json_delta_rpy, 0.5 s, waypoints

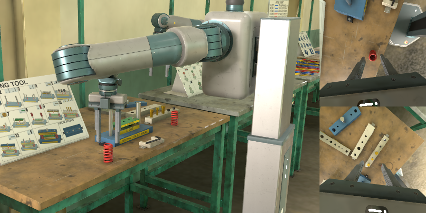R 517 -331 229, 0 0 -100, -96 -29 0, 68. L 407 283 89, 0 0 -100, -96 -28 0, 58. Base. Camera -402 1490 579, 43 -87 -24, -89 -45 3

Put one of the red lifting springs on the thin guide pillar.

{"right": {"position": {"x": -0.3, "y": -0.1, "z": -0.1}, "rotation": {"roll": -0.2, "pitch": 0.0, "yaw": -0.3}}, "left": {"position": {"x": 0.0, "y": -0.2, "z": -31.8}, "rotation": {"roll": -0.2, "pitch": -0.1, "yaw": 0.0}}, "base": {"forward": -0.1, "left": -0.2, "turn_left": 0.0}}
